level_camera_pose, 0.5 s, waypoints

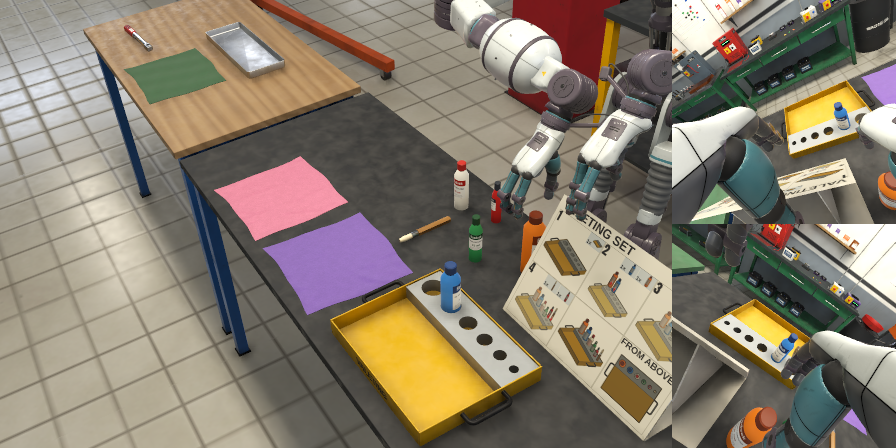R 337 1071 1357, 0 100 -1, -84 -1 -54, 79, tips 21 8 153, 30 108 155, 5 108 155. L 429 954 1228, 2 100 4, 73 -4 68, 119, tips 22 14 152, 30 -130 154, 6 -130 154. Base. Camera 1288, -6 63 78, 100 9 0
R584768589500600499416499446079t500500500i500500500m500500500 L607739557502600504573496568119t500500500i500500500m500500500 B500500500

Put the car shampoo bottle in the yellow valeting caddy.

R587769591500600500416500446079t500499500
